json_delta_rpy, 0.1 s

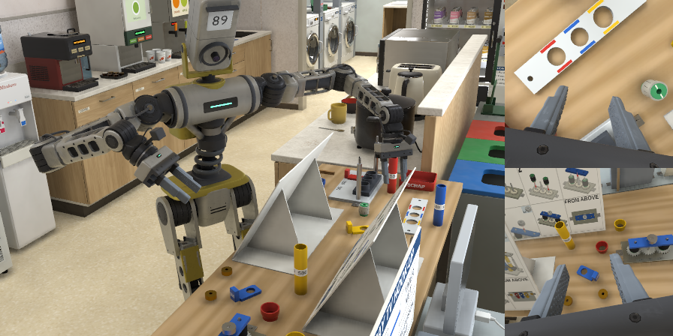R 476 -290 289, 62 50 -60, 63 -77 0, 51. L 391 471 99, 24 -8 -97, -31 -95 1, 51. Base. Camera 1538 -762 804, -79 48 -37, 53 85 -4

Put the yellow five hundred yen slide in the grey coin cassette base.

{"right": {"position": {"x": 0.1, "y": 0.2, "z": -0.4}}, "left": {"position": {"x": 14.7, "y": -7.5, "z": -2.4}, "rotation": {"roll": 0.3, "pitch": 1.3, "yaw": 6.1}}}
